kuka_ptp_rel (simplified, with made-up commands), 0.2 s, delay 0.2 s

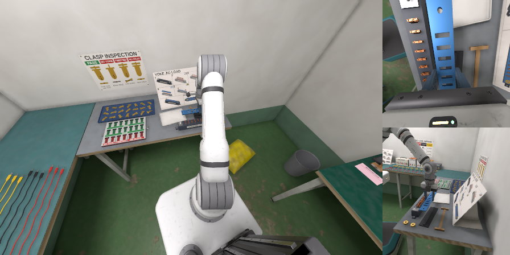R joints 25 48 85 0 46 78, 621 -261 99, 1 0 -100, 97 -23 1, 44. Torso joints 540. Camera -7 117 766, 57 -28 -77, -44 -90 0

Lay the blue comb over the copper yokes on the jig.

PTP_REL {A1 -0.64, A2 -1.18, A3 3.92, A4 0.04, A5 -2.73, A6 0.60}
GRIP(37.8)
